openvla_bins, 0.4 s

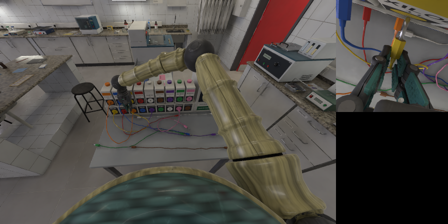R -297 -32 854, -1 63 77, 100 -5 5, 14. Camera 778, 0 -67 -74

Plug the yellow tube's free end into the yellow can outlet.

128 124 132 128 128 128 0
